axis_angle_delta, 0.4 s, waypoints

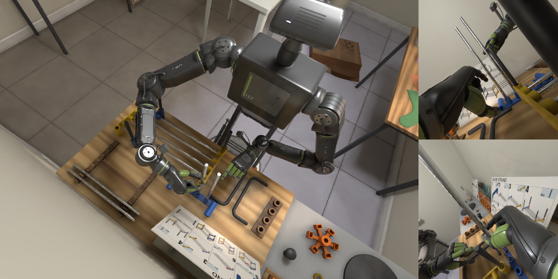R 460 -22 246, -64 65 -42, 71 70 0, 1, tips 16 35 124, 16 57 125, 7 45 63, -10 43 56, -21 40 52. L 340 41 122, 75 -13 -64, -63 11 -77, 50, tips 15 -3 124, 15 -91 125, 7 -44 74, -10 -41 66, -21 -39 59. Base. Camera 682 55 1037, -43 -17 -89, -55 83 11

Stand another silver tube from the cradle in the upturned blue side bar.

right position: -0.1 -0.1 -0.3; rotation: 0.42 -0.91 0.00 1.8; gripper: 0.0; thumb: 0.2 1.3 -0.4; index: 0.2 -1.3 -0.5; middle: 0.0 0.0 0.0; ring: 0.0 0.0 0.0; little: 0.0 0.1 0.0
left position: 0.0 0.0 0.0; gripper: 4.9; thumb: 0.1 0.0 0.0; index: 0.1 0.0 0.0; middle: 0.0 0.0 0.0; ring: 0.0 0.0 0.0; little: 0.1 -0.1 0.0
base: 0.0 0.0 0.0
